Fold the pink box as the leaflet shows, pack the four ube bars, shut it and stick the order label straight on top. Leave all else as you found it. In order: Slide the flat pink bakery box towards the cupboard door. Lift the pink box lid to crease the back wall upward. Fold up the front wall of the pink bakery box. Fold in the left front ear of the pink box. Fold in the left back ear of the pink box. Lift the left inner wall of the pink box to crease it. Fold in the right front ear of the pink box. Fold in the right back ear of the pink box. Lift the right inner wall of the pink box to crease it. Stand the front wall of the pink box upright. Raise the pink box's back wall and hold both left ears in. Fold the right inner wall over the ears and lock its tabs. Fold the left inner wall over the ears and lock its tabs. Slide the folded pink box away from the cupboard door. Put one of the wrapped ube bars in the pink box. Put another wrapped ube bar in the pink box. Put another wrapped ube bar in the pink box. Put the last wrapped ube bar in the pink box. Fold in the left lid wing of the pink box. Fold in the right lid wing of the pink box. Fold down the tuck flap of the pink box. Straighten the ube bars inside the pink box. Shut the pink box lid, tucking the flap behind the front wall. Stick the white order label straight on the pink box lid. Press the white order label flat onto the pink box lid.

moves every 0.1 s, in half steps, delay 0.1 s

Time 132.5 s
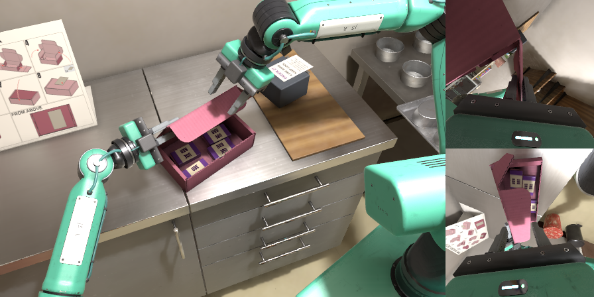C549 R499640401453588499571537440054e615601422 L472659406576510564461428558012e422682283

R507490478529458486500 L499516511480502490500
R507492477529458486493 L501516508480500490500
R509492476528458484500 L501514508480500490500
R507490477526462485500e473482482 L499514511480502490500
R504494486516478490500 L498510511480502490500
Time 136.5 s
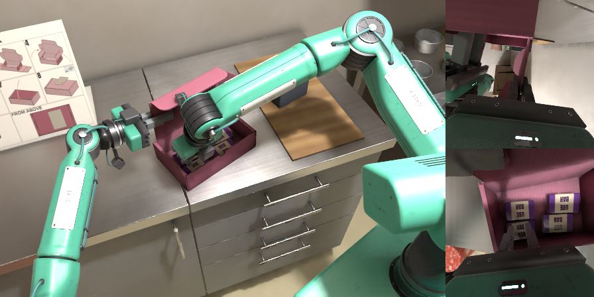C549 R480680397480595523579501561025e576612418 L466659416582514556445492583008e423672294

R549432507474530517500e575486527
R564434514464542525495e604494538 L503498501
R574444525457548523500
R577460539453550518496
R573476553450548515500
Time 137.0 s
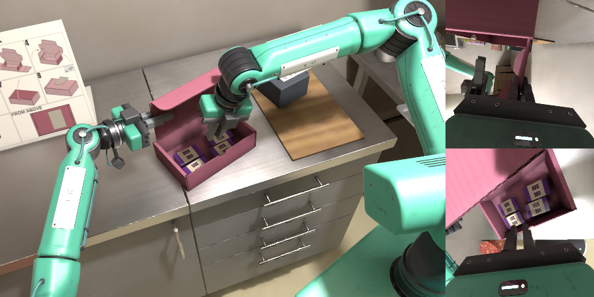C549 R499664404466594498593534516008e604613428 L466659416582514556445492583008e423672294

R573484560449548511500e611550534
R573486564448548509500e608550525
R571486565451546510492e603552518
R562486570450548509500
R546486573449546507500
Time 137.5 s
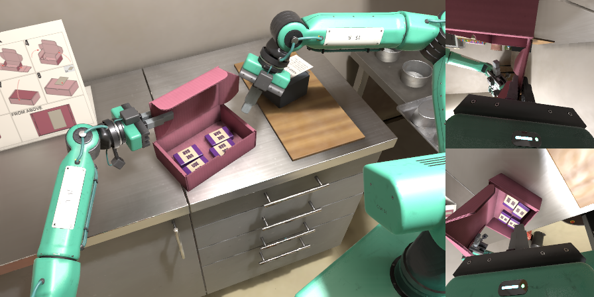C549 R517660423451583473583535456000e634627434 L466659416582515556445492583008e423671294

R518488576452542502500
R495492578454538497500
R482492572458532495500
R483494563466526495500e471510508
R491494535480516498500e480504505
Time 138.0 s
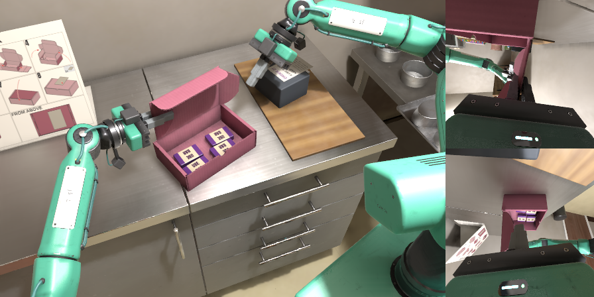C549 R515658441443572460565510425000e634634436 L466659416582514556445492583008e423672294

R497496510e492500501
Re494500500
hold
hold
hold
hold
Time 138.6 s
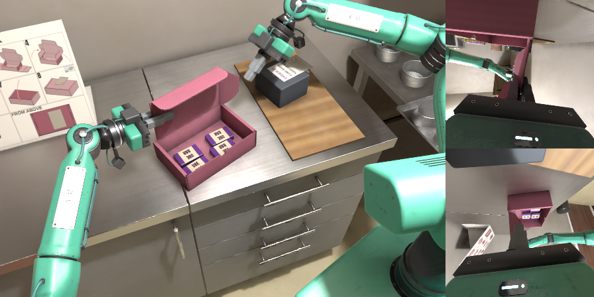C549 R514658443442570459563508423000e634634436 L466659416582514556445492583008e423672294

R499498496
hold
hold
hold
R485498486
R468498473
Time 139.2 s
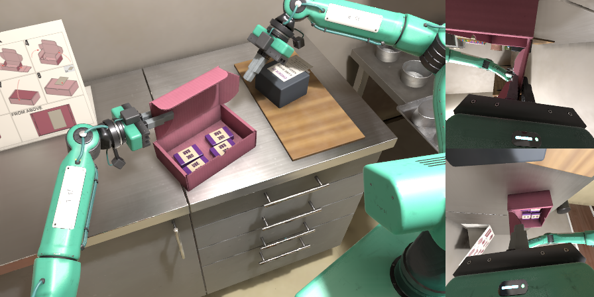C549 R513658442442570459564508423000e633634436 L466659416582515556445492583008e423672294

R461498467500502500500
R461498467
R461496467
R466498469503500501500 L505498496501500502500
R483502474511500507500 L508500491509500508500
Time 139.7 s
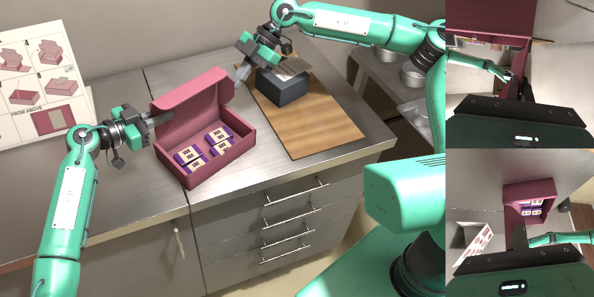C549 R503658434442571460563508423000e625632437 L466659416581514556444492583008e423672294

R504506480518500515500e525498498 L513500487518500515500
R516512480524500521500 L517502482524500521500
R518516479529500524500 L520506478529500524500
R516522480534500526500 L520510478532500525500
R514524480537500528500 L518512479535500528500
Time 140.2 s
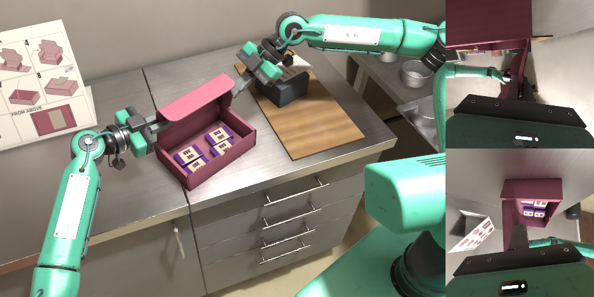C549 R505662428428565477558539428000e637633435 L470661411578516560449462577008e422675288

R515526482535500528500 L518514477537500528500
R513528483534500526500 L516516480535500528500
R512528485534500524500e529504492 L515518482534500526500
R508524487529498522500e523500494 L514516485529502522500
R506512492515498514500 L508510491517502513500
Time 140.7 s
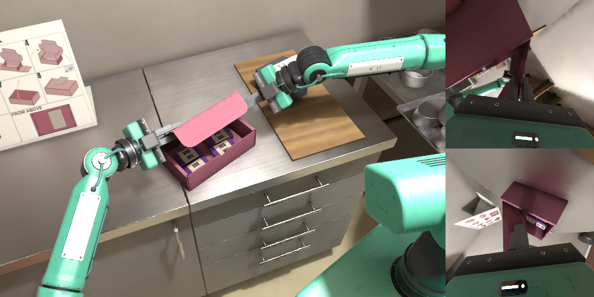C549 R508669425414551495545570445000e648635433 L474665406574516565462431561008e422681282

hold
R499500498
L502500499
hold
R502496499499500498510
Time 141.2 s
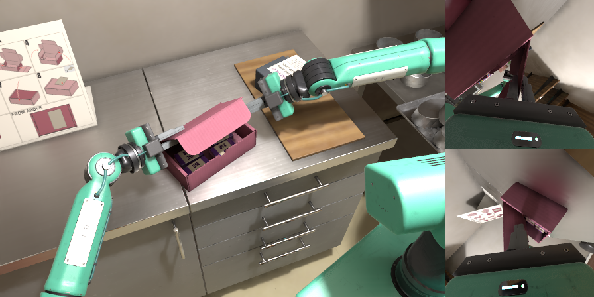C549 R509670424412548496542574448000e649635433 L474666406574516565465427558008e422682281

R518478511490504484509
R534456518480508471527
R525430504473510458500
R508414487470512449533e437420490
R485416467472512448500
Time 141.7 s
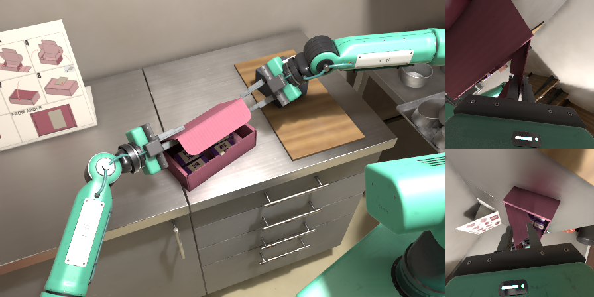C549 R513660426427568492555552434045e644624431 L475666406574516565465427558008e422682281

R465434453476508453507
R444464441480506460500
R431492435486504471500e380452484
R437512445492502482500
R452526459495502487496
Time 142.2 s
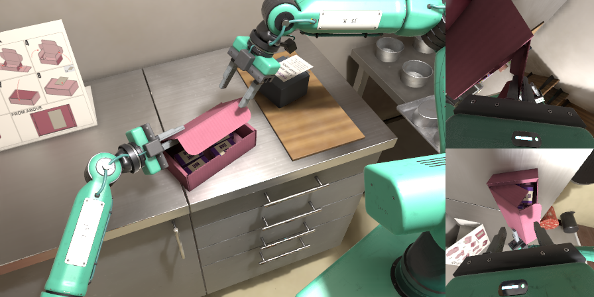C549 R500649412456587481563515424061e615608427 L474666406574516565465427558008e422682282

R471542476
R483548487500500500478
R491536499
R495518504
R497510503500500500500
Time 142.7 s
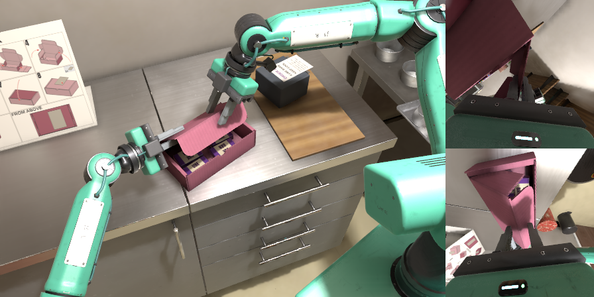C549 R494659408459589480563512424035e609611428 L474666406574516565465426558008e422682281

R498508501500500500497
R500504500
hold
R501506497503500501500 L504498499500500500500
R504516494513502506500 L505504496508500506500
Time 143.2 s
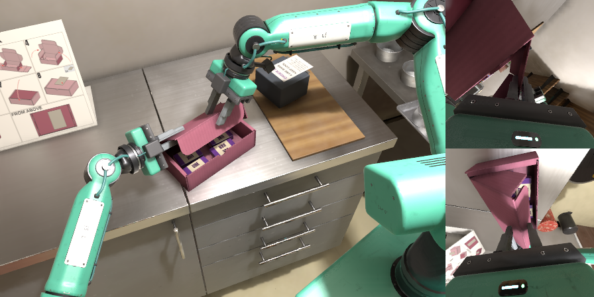C549 R493659408459589480563512423032e609611428 L474666406574516565465426557008e422682281

R509526490523502513500 L508510491517500513500
R511532488529502517500e525476487 L509514490520500516500e502514489
R511532490527500518500e523476486 L509514490520500516500
R511530490523500518500 L509514490520500516500
R510530492521500518500 L508516493520500516500
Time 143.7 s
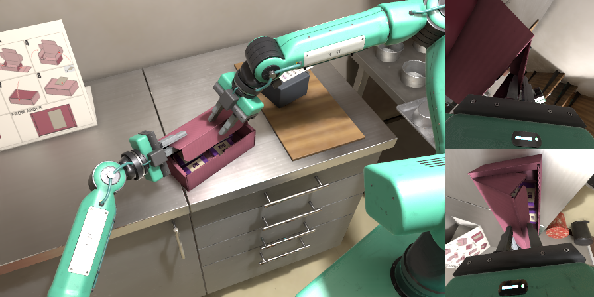C549 R495666406447585500559537428032e615604424 L476670404572515568477413543008e422686277

R508528493520500516500 L506514494518502515500
R507524496517500513500 L506512494515502512500
R505516496511498507500 L505506496508502506500
hold
hold
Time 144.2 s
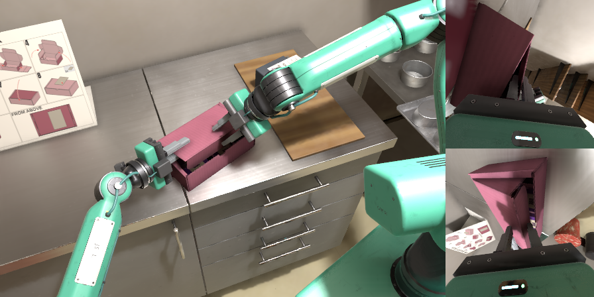C549 R496671404437577511553554435033e617601422 L476673403570513570487405530008e423690276

hold
R504504501500498500500
R504506501 L504498499499500498510
R504506501500498500500 L504498499499500498507
L499498496
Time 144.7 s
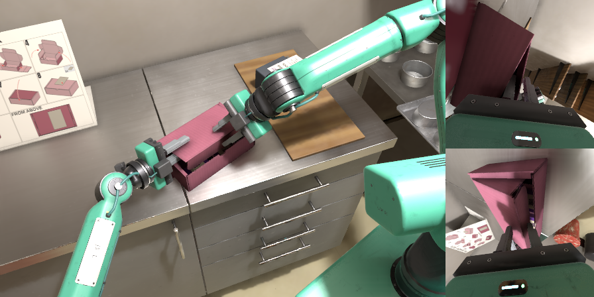C549 R496672404436576510554554435033e617602423 L477673403570513570487405530016e423690276

L480496479
L460492459
R504500499 L448488446
R504500499500500500509 L448484448500502500503e496488451
L452466459
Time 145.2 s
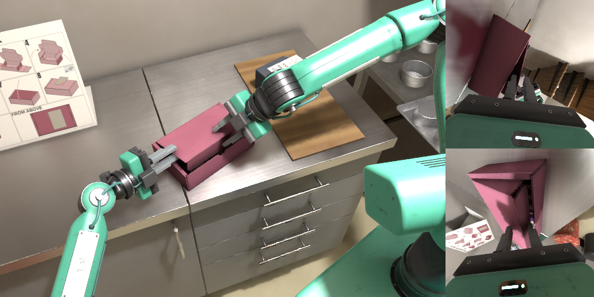C549 R497672404436576510554554435042e617602423 L466671393570513570487406530017e423689265

R504500499497500497500 L460446476500500500508
R510504492485500486500 L470432491
R518508483470500474500 L475422500500500500505
R517510482462500471500 L480422503
R512512485462500469500e474536522 L482428504
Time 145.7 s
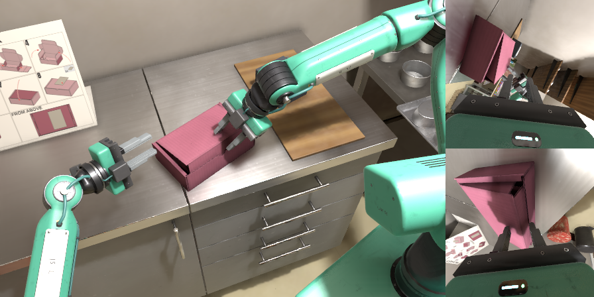C549 R499673402449586495561532427042e615607426 L457653390570513570487406530030e421681265

R508516491465500472500e469536519 L491456503
R504520494471500476500 L500484500
R504528494479500482500
R504538494484498484500
R504540494487498487500
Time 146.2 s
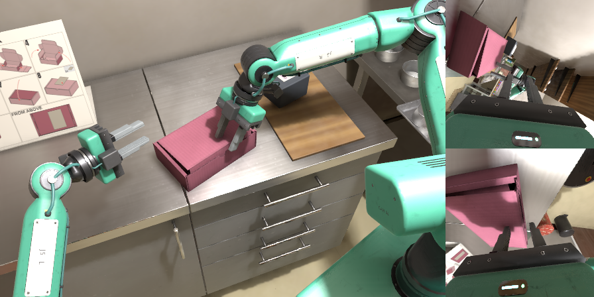C549 R500674401465590475564504424042e610613429 L456647390570513570487406530030e420679267

hold
hold
hold
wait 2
L499498503
L498498505
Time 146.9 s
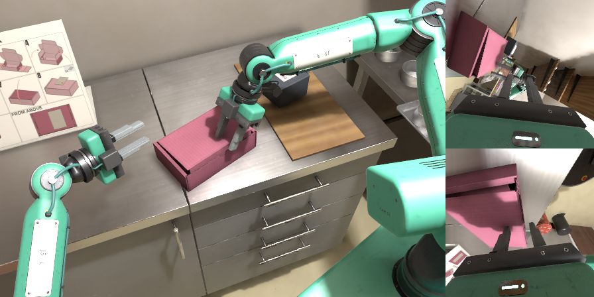C549 R500674401465590474564503423042e610614430 L456648390570512570487406530030e420679268

hold
L501500502
hold
L500500500
R504532494
R504520494
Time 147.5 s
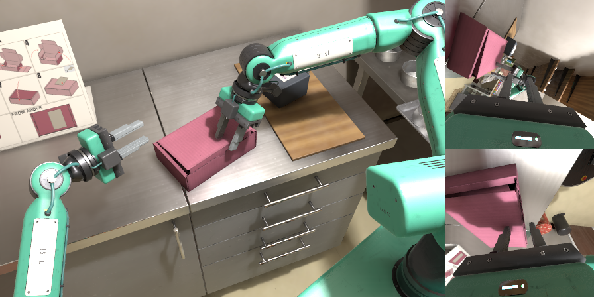C549 R500674401465590474564503424042e610614430 L455648390570512570487406530030e420679268

R506506492495502491500
R506492492
R506486492
hold
R504496499500500500500
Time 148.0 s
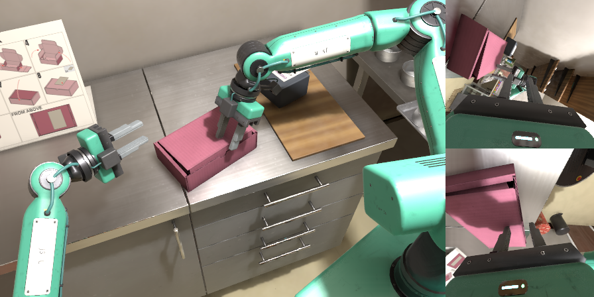C549 R500672400468591472564499423042e609613429 L455648390570512570487406530030e420679268

hold
hold
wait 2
R503500501
R505500502
hold
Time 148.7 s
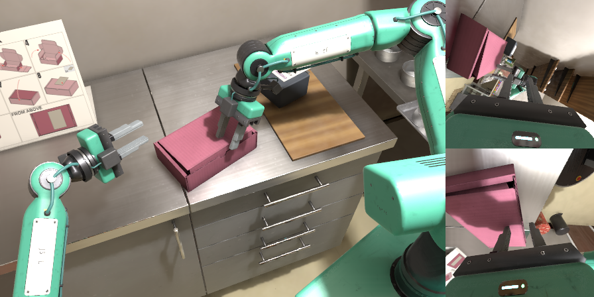C549 R500672400468591472564499423042e610613429 L455648391570512570487406530030e420679268

hold
hold
R524496521509502490484e503482490 L514530485492498513490
R549496545516502480468e510472486 L523564469482496527479
R563494555518502479500e520478489 L528580459476494536500
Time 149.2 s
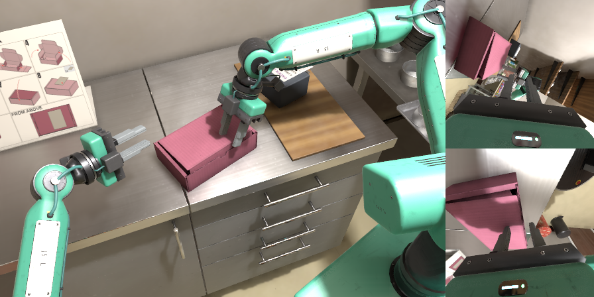C549 R507672407477595480563499422010e612610427 L458657386566527570498408538007e420677263

R563496555515502482479e526488495 L530586458475492538493
R558502552509500489500e532502502 L530586471477494533500
R549510545e537514509 L528574484484496522500
R531522528 L526564502491498511500
R511530509 L525552512
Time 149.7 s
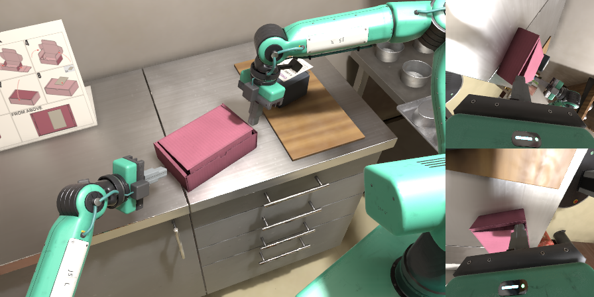C549 R519675418483597485563499422000e621610428 L465678382555551567515416552000e420673256

R499524496 L522538514
R493510492 L518520511
R492500490 L518506509
R492498490 L516500509
L508498506
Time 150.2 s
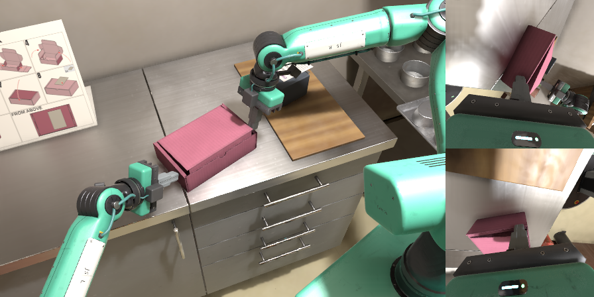C549 R517677416483597485563499422000e619611429 L469682385555551566515416552000e420675260

hold
L504498501
hold
hold
hold
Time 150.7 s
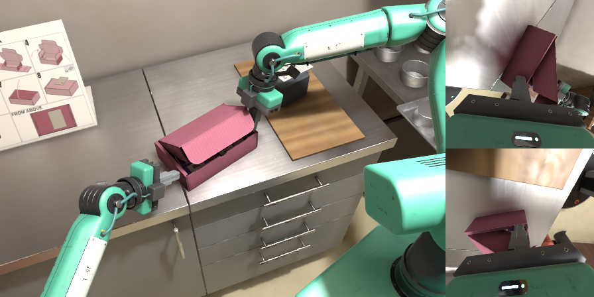C549 R516677416483597485563499422000e618611429 L469682385555551566515416552000e420675260

hold
R504498501 L501494497
R520492508500502500500 L491478492500502500500e498490494
R535486516502500499510 L481460487501502497515e498482494
R534486514506486500506 L483456493504498482500
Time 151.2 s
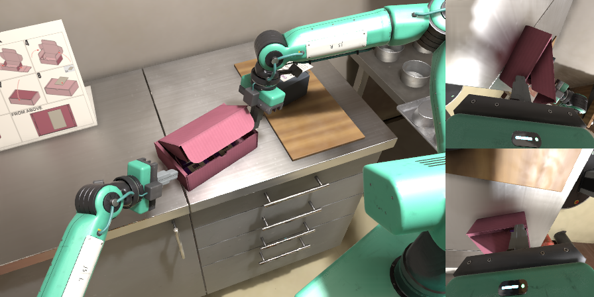C549 R520676418483598486562499422000e622611428 L467678384556550566515416551006e419673259

R525490506512470498508 L489462504506494462527
R518492502518458496500e499492498 L491466511507492451500
R515492501520450497504e497492497 L492466513508490451513
R516490499520448497500e499496498 L499468515509492452500
R516490499520448497500e499498498 L508474518507494459500
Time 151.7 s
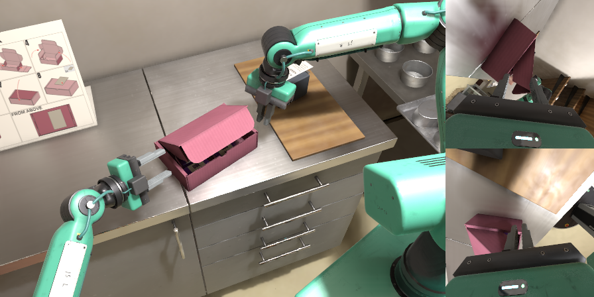C549 R525674419489599496588508453010e624610428 L464668386566520573476414545046e421681257

R515490501520448497500e501496497 L527484529504496475500
R517492501518450496506 L543492538503500490500
R517490501518450496500 L555492543501504497500
R515490501520448497503 L555490543502504499478
R515490499520448497500 L552486539
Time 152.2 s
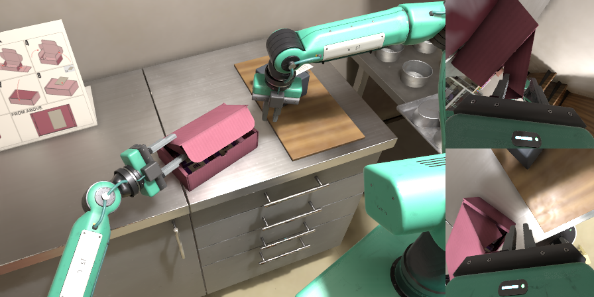C549 R529671420490599511599510508019e626610427 L476665398568510573466417543025e421685269

R515490499520450497504e511496496 L543486534500500500466
R513490500520450497500 L528490520
R512490498520450497503
R512490498520448497500
R512490498518452498500
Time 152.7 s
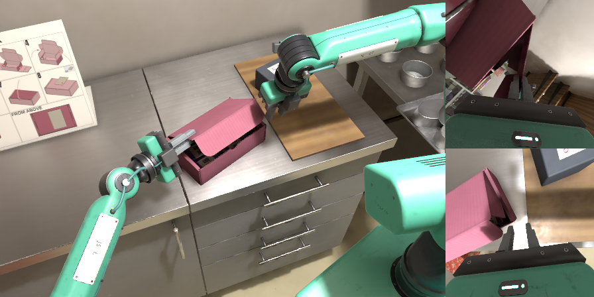C549 R532669420484596523586502550026e632610427 L481664402568511573466417544005e421683275

R508492499510470499500
hold
R501500497
hold
hold
hold
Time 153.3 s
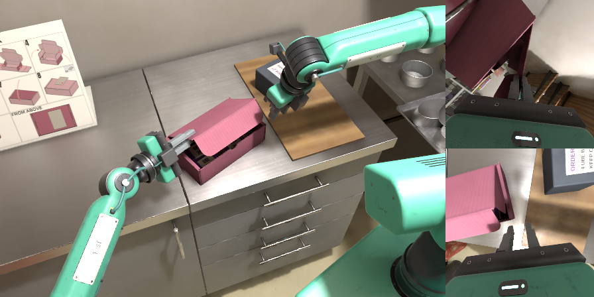C549 R533668420482595525579500561026e634611427 L481664402568511573466417544005e421683275

L503498497
R501498497 L502498495
hold
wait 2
L499490503496500495500
L496482506487500487500
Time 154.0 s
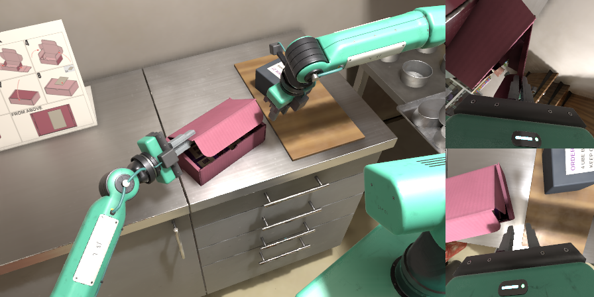C549 R533668419482595525579500561026e633611427 L481664401568511573465417544005e421682275

L491474511479500482500
L489472517473500477500
L484468522468500473500
R496498495e490492497 L480468528464498470500e499460534
R476496479e465482495 L477470531462498471500
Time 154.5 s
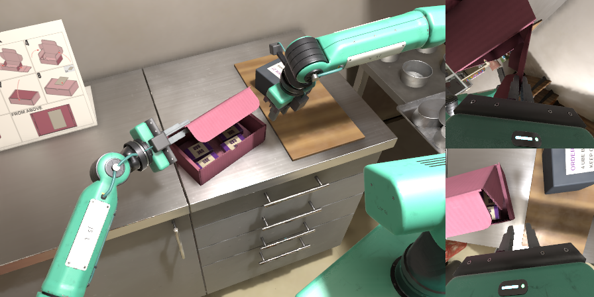C549 R532668419482595524579500561026e633610427 L477656407571515568449445566005e420674282

R451494462502500499500e437478494 L476474529464498470500
R433496451e417476492 L474478530464498470500
R423498448e408478489 L476484529465498472500
R416498451e399482484 L479486526470498474500
R408500453e396488481 L484492522476498479500
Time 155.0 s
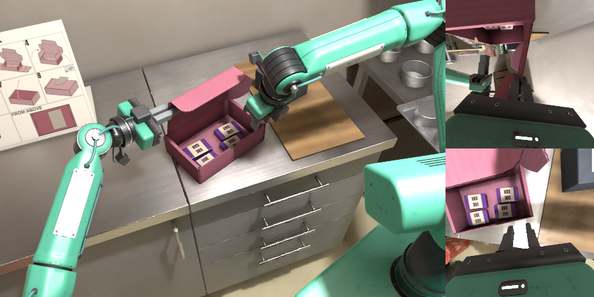C549 R517668409482595525579498561026e611604424 L470652415575518564439481577005e421666291

R402500453e393494477 L490494514484500484500
R403502457e396500474 L494496508490500491500
R410514472501500502500e406510477 L499498503
R417522486e418518482
R430530501e432526487
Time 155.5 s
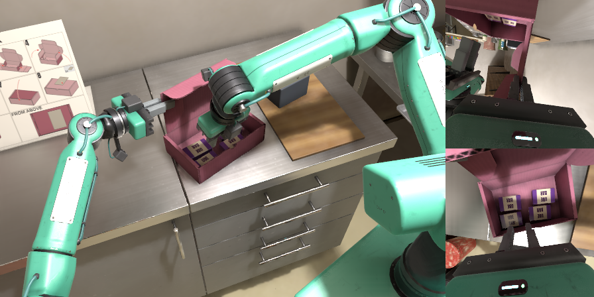C549 R490670399483595525579499561026e584604417 L468651418577518562438496578005e422665294

R444530511
R471518508
R494504502
hold
R504498501
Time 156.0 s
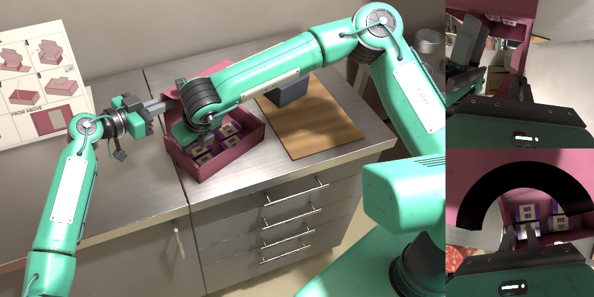C549 R480676400482595525579499561026e577608416 L468651418577518562438496578005e422665294

L502498499499500498500
hold
R503498501
hold
R504496501
hold
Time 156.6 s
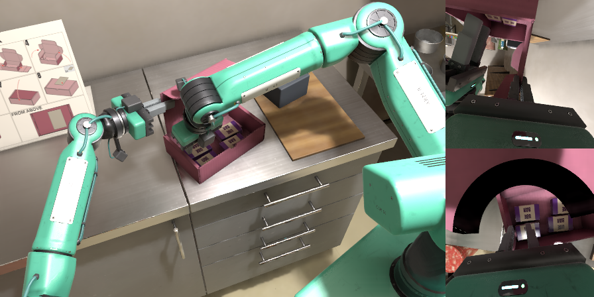C549 R480676400482595525579499561026e577608416 L468652418577518562438496578005e422665294

hold
hold
R503514520506498504500
R502530542509496508500
R501534546510494509500
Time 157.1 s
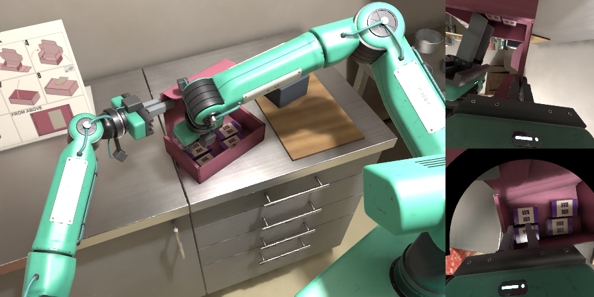C549 R480680406478593529578499563026e579609418 L468652418577518562438496578005e422665294

R502532542509494508500
R502528525506496504500
R502524512
R500522506503500501500
R501520504
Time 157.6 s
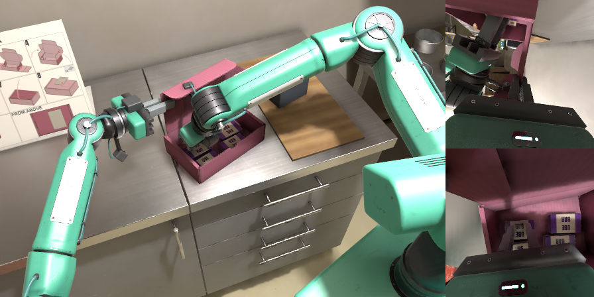C549 R480687411474591532576499564026e580613421 L468652418577518562438496578005e422665294

R506512506
R512510511
R516508516 L504494501498500501500
R518508517
R518508515e508502506
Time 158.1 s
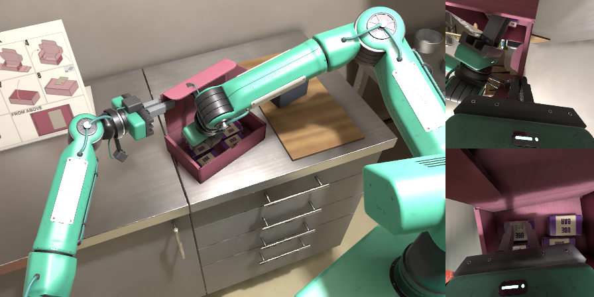C549 R481688414473591532576500565026e583614422 L468652418577518562438496578005e422665294

R517504513
R515492499
R513480481
R510478454
R508488436 L504498499
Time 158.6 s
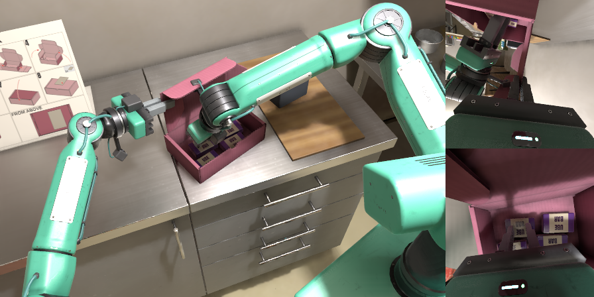C549 R484685411474591532576499565026e584611421 L468651418577518562438496578005e422665294

R506500443
R504510463
R504516482
R506520494
R510512505
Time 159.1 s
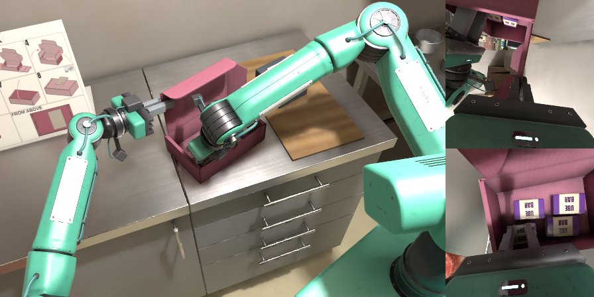C549 R485688402474591532576499564026e581610419 L468651418577518561438496578005e422665294

R517506511e511502507
R520506516e515502507
R522506520
R520506523
R519502519
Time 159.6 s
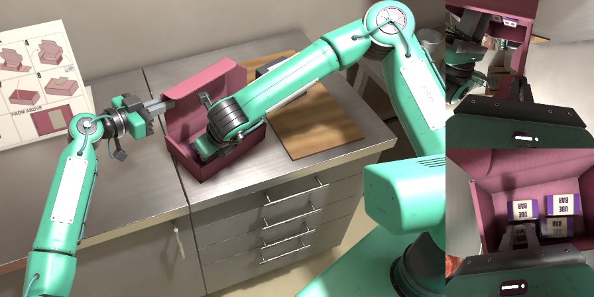C549 R489688405473591532576500565026e586610421 L468652418577518562438496578005e422665294

R517480511
R514454504497502499497
R516436497491508503500
R526432495482516508492
R540432499467528515500e569496517
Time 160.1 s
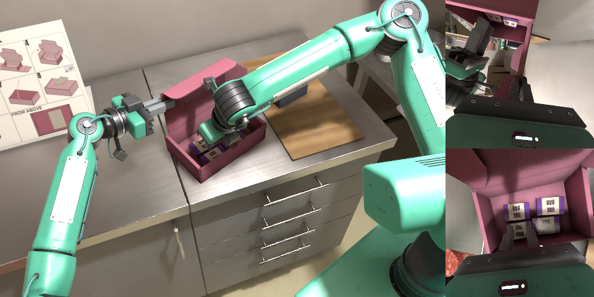C549 R494674406473593524582509557026e594607423 L468651418577518562438496578005e422665294

R552436503456540519487
R559450518449544517500
R562462532446546516496
R562476546447546512500
R563484555448546509500e590548522
